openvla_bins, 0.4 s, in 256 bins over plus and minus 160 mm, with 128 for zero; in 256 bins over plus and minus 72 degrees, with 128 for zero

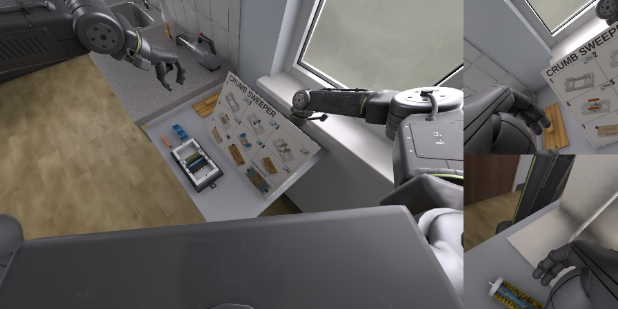R 260 -35 695, 27 43 86, -60 77 -20, 34, tips 13 16 104, 20 63 105, 5 63 105, -8 34 56, -18 33 50. L -162 -201 457, 0 46 89, -58 72 -38, 24, tips 13 -21 104, 20 -57 105, 5 -58 105, -8 -34 55, -18 -32 50. Base. Head -5 62. Camera 652, 0 -47 -88

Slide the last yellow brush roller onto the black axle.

128 129 131 128 128 128 109 128 128 128 128 128 128 128 128 128 128 128 128 128 128 128 128 128 128 128 128 128 76 128 128 128 128 128 128 128 128 128 128 128 128 128 128 128 128 128 128 128 128
